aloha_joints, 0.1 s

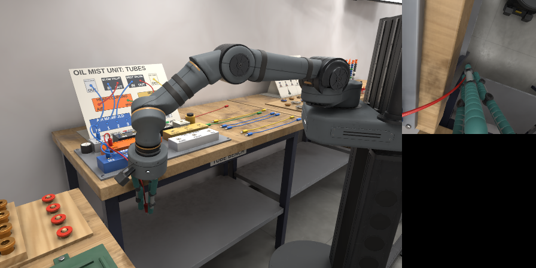R joints -63 28 75 52 -34 61 94, 586 372 736, 17 -17 -97, -90 -44 -8, 21. Torso joints 714. Base. Camera 253 963 1184, 26 -91 -33, -96 -28 0
[-1.103, 0.493, 1.304, 0.908, -0.593, 1.069, 1.634, 0.16, 0.714, 0.000, 0.000, 0.000]

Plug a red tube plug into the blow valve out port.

[-1.109, 0.494, 1.304, 0.911, -0.593, 1.066, 1.641, 0.16, 0.714, 0.000, 0.000, 0.000]
